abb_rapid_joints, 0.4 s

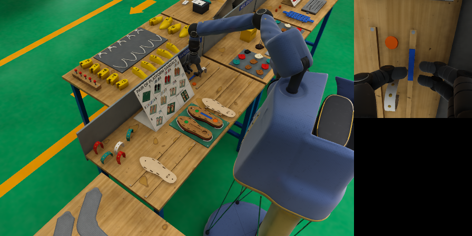R joints 87 64 -107 80 -70 2 116, 744 -661 41, 0 1 -100, 99 -17 0, 20, tips 0 -22 158, 15 21 160, -15 20 160. Torso joints 771. Base. Camera 52 930 1484, 30 -59 -74, -89 -46 0
MoveAbsJ [86.8,64.4,-107.3,80.2,-69.7,2.0,116.1], vmax, fine, tool0;
g_MoveTo 20.3;
Set_thumb [0.0,-22.4,158.4];
Set_index [15.2,20.6,159.8];
Set_middle [-15.2,20.3,160.0];
Set_torso [771.4];
Set_base [0.0,0.0,0.0];

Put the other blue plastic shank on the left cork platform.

MoveAbsJ [86.0,64.0,-108.9,79.9,-67.4,1.7,116.4], vmax, fine, tool0;
g_MoveTo 15.4;
Set_thumb [0.0,-18.4,158.4];
Set_index [15.2,16.6,159.8];
Set_middle [-15.2,16.3,160.0];
